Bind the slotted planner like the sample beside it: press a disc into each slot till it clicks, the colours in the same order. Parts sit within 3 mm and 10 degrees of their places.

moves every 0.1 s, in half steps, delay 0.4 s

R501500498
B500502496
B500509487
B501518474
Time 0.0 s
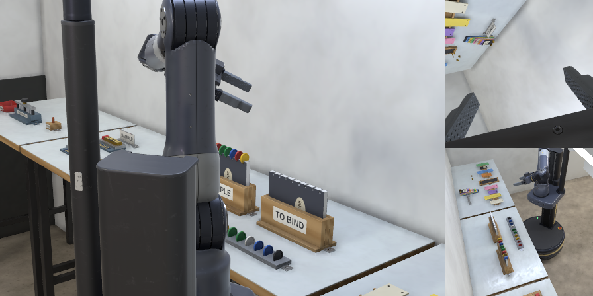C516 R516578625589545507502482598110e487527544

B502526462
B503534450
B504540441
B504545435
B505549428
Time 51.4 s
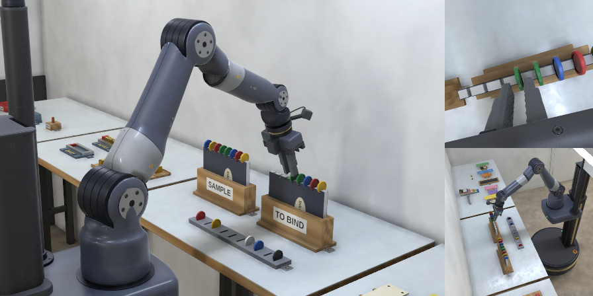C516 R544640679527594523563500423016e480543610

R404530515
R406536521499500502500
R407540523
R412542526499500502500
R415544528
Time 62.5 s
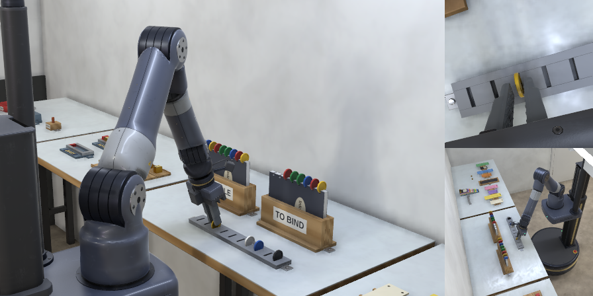C516 R496680683525595520563500422016e467551629

hold
R501498498500500500484
R499498497
hold
hold
hold
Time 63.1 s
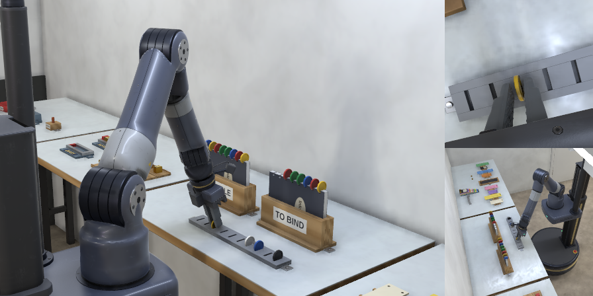C516 R497681683525595520563500422016e468552629

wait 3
R501482498
R501460498
R506436497
R516420495
R530410495
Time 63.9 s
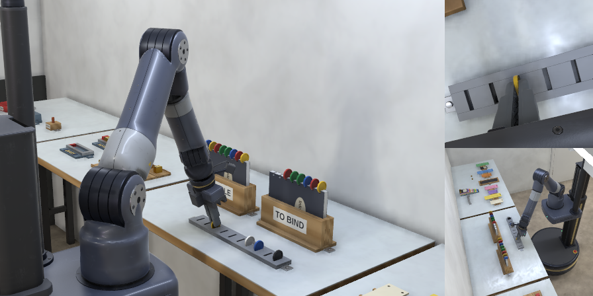C516 R497680683525595520563500422004e467551629

R540408496501500498500
R554414497
R566420499501500498500
R576430501503500499500
R582440503
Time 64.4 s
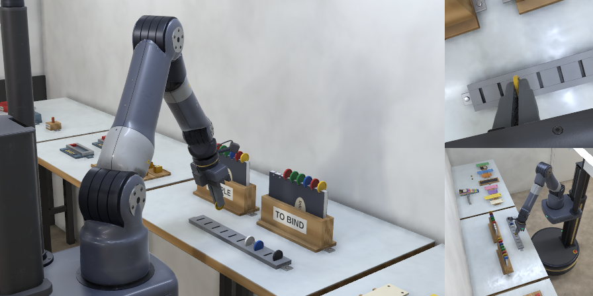C516 R501661683525595521563500422004e465541616

R587450507502500496500
R592460514
R587478523
R578492527501500498500
R555504524
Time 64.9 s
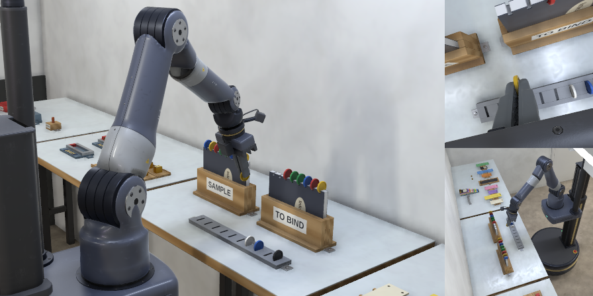C516 R521641683525594522563501423004e470539609

R534512518
R514508507
hold
R499498497503500499500
R499498497
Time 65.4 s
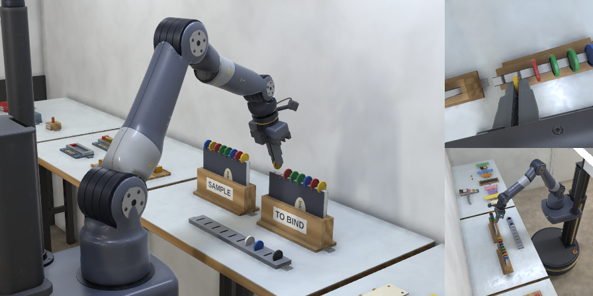C516 R540638690527594523563501423004e480547616

hold
hold
R498506499
R498514499
R499518497
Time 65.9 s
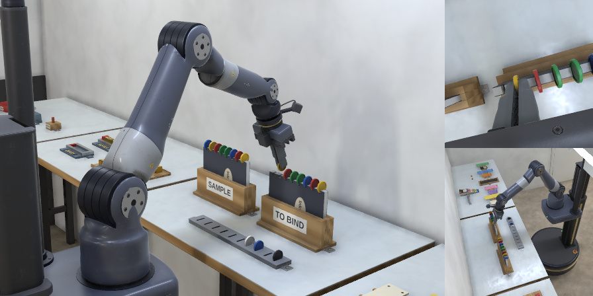C516 R542639691527593524563501423004e480547616

R499514497
R499512497
R499512497
R499514497
R499514497
